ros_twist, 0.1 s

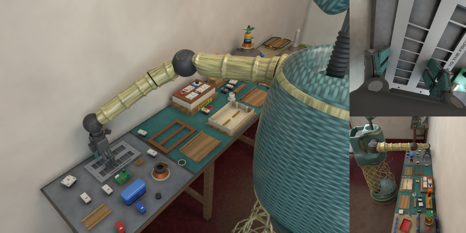R 873 130 13, -1 0 -100, -98 18 1, 87. Camera 63 655 933, 46 -65 -61, -84 -54 -6

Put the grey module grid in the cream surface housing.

twist: {linear: {x: -0.004, y: -0.007, z: 0.137}, angular: {x: -0.05, y: -0.06, z: -0.01}}
gripper: {position: 0.077}
